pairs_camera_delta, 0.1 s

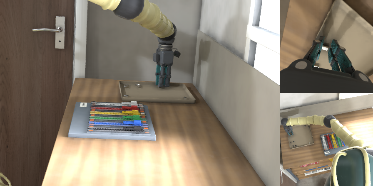R 102 -49 2091, -7 96 26, 33 26 -91, 24. Base. Camera 509, 6 -96 -26

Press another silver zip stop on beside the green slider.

position x=-1 y=+3 z=+1 rotation rx=+0.0 ry=+0.0 rz=-0.1 | base forward=+0 left=+0 turn_left=+0.0
